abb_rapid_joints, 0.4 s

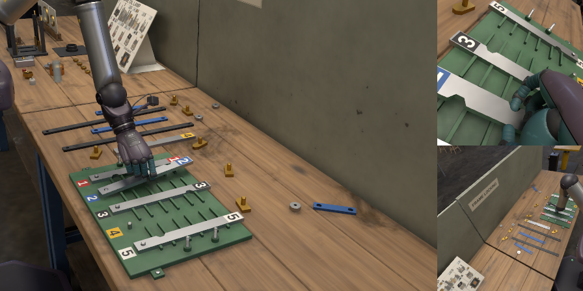R joints 21 56 -18 111 51 -18 14, 412 -336 27, 16 0 -99, 0 -100 0, 9, tips 16 30 107, 19 62 108, 6 45 63, -11 43 56, -22 42 51. Torso joints 770. Base. Camera -24 -1387 702, 47 76 -45, 86 -51 5
MoveAbsJ [21.1,56.5,-17.6,110.5,50.5,-17.5,13.5], vmax, fine, tool0;
g_MoveTo 8.5;
Set_thumb [16.2,30.1,106.8];
Set_index [18.7,62.4,108.3];
Set_middle [6.4,45.0,62.9];
Set_ring [-10.5,42.8,56.2];
Set_little [-22.0,41.6,51.1];
Set_torso [770.1];
Set_base [0.0,0.0,0.0];

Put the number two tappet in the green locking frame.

MoveAbsJ [9.1,61.6,-29.6,107.9,68.1,-11.1,7.4], vmax, fine, tool0;
g_MoveTo 0.0;
Set_thumb [17.3,44.9,98.0];
Set_index [21.7,44.3,95.2];
Set_ring [-10.7,43.1,56.0];
Set_little [-21.6,41.6,51.2];
